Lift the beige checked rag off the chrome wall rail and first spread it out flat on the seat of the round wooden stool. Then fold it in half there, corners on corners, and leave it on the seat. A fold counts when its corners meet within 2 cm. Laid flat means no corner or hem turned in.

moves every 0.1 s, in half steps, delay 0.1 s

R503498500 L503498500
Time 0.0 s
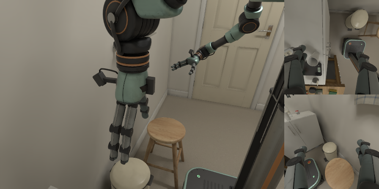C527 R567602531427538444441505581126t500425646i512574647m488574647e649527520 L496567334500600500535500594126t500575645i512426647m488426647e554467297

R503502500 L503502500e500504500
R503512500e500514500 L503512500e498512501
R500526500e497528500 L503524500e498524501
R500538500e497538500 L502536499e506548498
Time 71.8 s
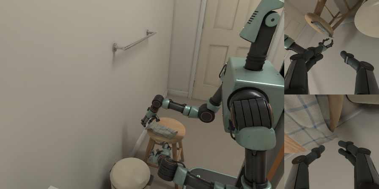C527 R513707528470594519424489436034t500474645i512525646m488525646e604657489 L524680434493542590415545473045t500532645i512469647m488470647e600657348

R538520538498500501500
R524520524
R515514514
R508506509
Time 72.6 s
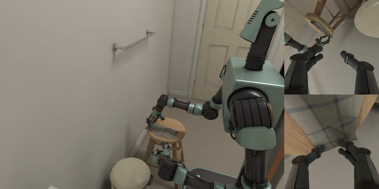C527 R522712539470594518424487436034t500474645i512525646m488525646e614658498 L524680434493542590415545473045t500532645i512469647m488470647e600657348

R511498512
R509498511
hold
R503498503
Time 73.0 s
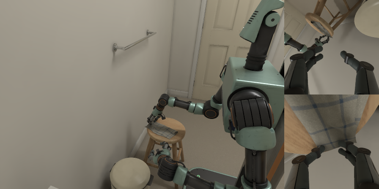C527 R524712541470594518424487436034t500474645i512525646m488525646e616658501 L524680434493542590415545473045t500532645i512469647m488470647e600657348

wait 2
R500486500t500491500i500509500m500509500
R500474500t500483500i500517500m500517500
R500458500t500483500i500517500m500517500
R502448499500502500500
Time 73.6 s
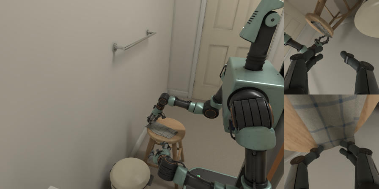C527 R524710541470594518424487436047t500467646i512531646m488531647e616658501 L524680434493542590415545473045t500532645i512469647m488470647e600657348

R503442495498506501500
R505444488494514502500
R508456482490524504500
R509470476488532505500
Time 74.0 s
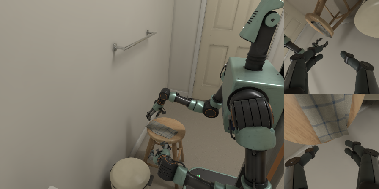C527 R525700541470594518422486439069t500456645i512542646m488542647e616658502 L524680434493542590415545473045t500532645i512469647m488470647e600657348

R510478472487536506500
R510478472488536508500
R512478474488536508500
R512480474487536506500
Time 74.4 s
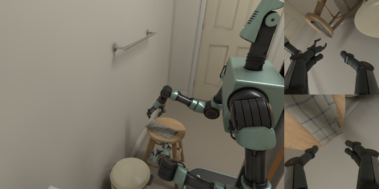C527 R527694535470594517410478463069t500456645i512542646m488543647e617658500 L524680434493542590415545473045t500532645i512469647m488470647e600657348

R512480474485536507500
R510480475487536506500
R512478474487536506500
R509478474487536506500
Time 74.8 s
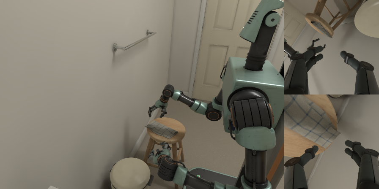C527 R529690530469594516405471490069t500456645i512542646m488543647e618659496 L524680434493542590415545473045t500532645i512469647m488470647e600657348

R512478474487538506500
R510480475487536506500
R512480474487534506500
R510480475490532506500
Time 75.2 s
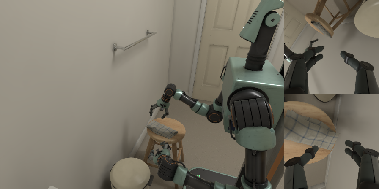C527 R531686524469594515407467518069t500456645i512542646m488543647e619660491 L524680434493542590415545473045t500532645i512469647m488470647e600657348

R507484481491524505500
R505488488494516502500
R503494495496508501500
hold
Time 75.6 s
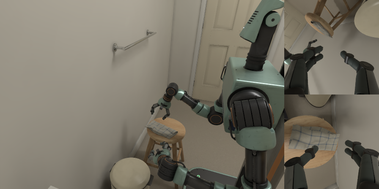C527 R532683520469594514414466537069t500456645i512542646m488543647e619661487 L524680434493542590415545473045t500532645i512469647m488470647e600657348

hold
hold
hold
R502498499
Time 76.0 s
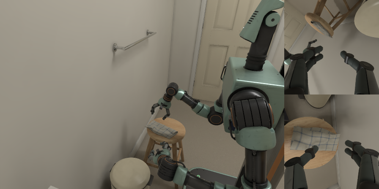C527 R533682520469594514414466538069t500456645i512542646m488543647e619661487 L524680434493542590415545473045t500532645i512469647m488470647e600657348

hold
hold
hold
hold
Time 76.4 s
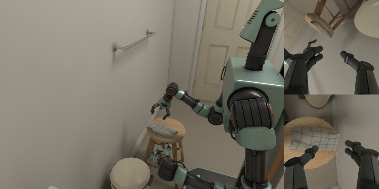C527 R533682520469594514414466538069t500456645i512542646m488543647e619661487 L524680434493542590415545473045t500532645i512469647m488470647e600657348

hold
hold
hold
hold
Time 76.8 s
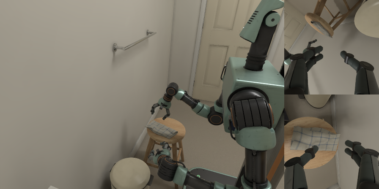C527 R533682520469594514414466538069t500456645i512542646m488543647e619661487 L524680434493542590415545473045t500532645i512469647m488470647e600657348

done
